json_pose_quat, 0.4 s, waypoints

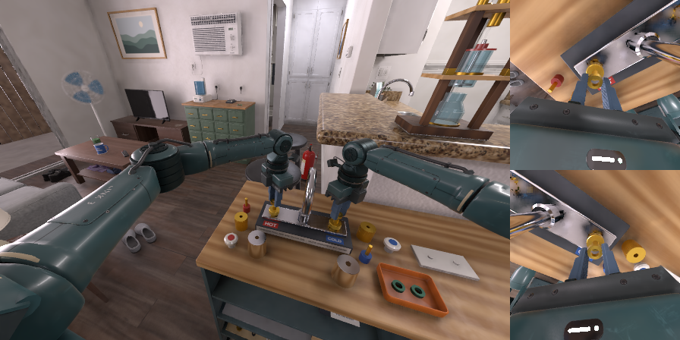R 580 -88 98, 1 1 -100, 71 -70 0, 25. L 577 112 98, 0 0 -100, -70 -71 0, 26. Base. Camera 115 28 494, 81 27 -51, 32 -95 0
{"right": {"position": [0.580, -0.088, 0.098], "rotation": [0.004, -0.923, -0.385, -0.005], "gripper": 0.025}, "left": {"position": [0.577, 0.112, 0.098], "rotation": [0.002, 0.925, -0.379, 0.000], "gripper": 0.026}, "base": [0.000, 0.000, 0.000]}

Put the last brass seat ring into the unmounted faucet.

{"right": {"position": [0.580, -0.089, 0.096], "rotation": [0.004, -0.922, -0.388, -0.003], "gripper": 0.000}, "left": {"rotation": [0.002, 0.925, -0.379, 0.001], "gripper": 0.000}}
